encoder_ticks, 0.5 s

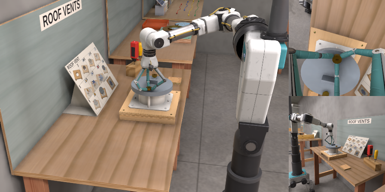R joints 70 80 -83 117 80 -80 50, 454 -453 129, 0 -1 -100, 98 -21 0, 21, tips 0 -16 165, 15 9 165, -14 9 166. Torso joints 475. Base. Camera 134 1033 850, 20 -88 -43, -97 -23 0
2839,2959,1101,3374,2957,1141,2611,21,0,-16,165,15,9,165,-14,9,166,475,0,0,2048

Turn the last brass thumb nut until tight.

2825,2959,1117,3372,2958,1141,3410,6,0,0,156,-5,-2,153,6,-4,153,476,0,0,2048
